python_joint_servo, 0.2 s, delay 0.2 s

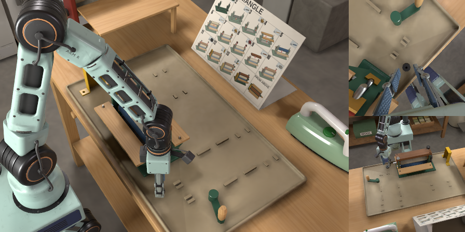R joints -13 16 -40 136 19 34 -7, 328 -129 68, 0 1 -100, -58 -81 -1, 45. Torso joints 369. Base. Camera -9 -695 1112, 37 55 -75, 83 -56 0
arm.servo_j([-0.221, 0.278, -0.692, 2.369, 0.337, 0.585, -0.114])
arm.gripper.move(0.045)
torso.move(0.369)
base.move(0.000, 0.000, 0.000)

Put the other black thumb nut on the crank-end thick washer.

arm.servo_j([-0.216, 0.283, -0.685, 2.373, 0.348, 0.574, -0.122])
